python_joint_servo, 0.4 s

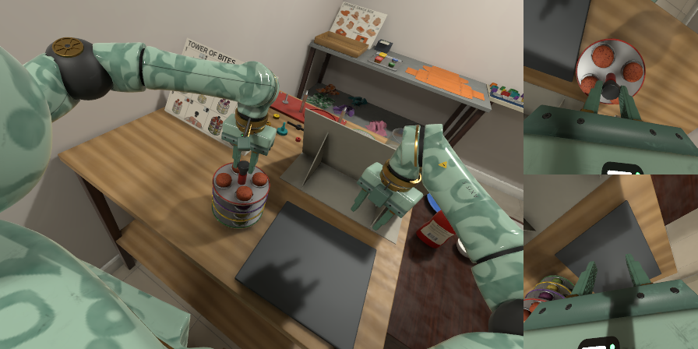R joints 112 59 -94 90 -124 119 21, 525 -376 176, 0 0 -100, -51 -86 0, 52. L joints 117 -3 -100 65 143 -106 99, 524 -58 188, 1 0 -100, 1 100 0, 30. Torso joints 277. Base. Camera 98 -188 605, 70 13 -70, 34 -93 16
right.servo_j([1.947, 1.036, -1.636, 1.563, -2.167, 2.068, 0.362])
right.gripper.move(0.052)
left.servo_j([2.040, -0.060, -1.751, 1.126, 2.498, -1.842, 1.724])
left.gripper.move(0.030)
torso.move(0.277)
base.move(0.000, 0.000, 0.000)

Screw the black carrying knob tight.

left.servo_j([1.921, -0.054, -1.561, 1.122, 2.399, -2.030, 0.986])
left.gripper.move(0.018)
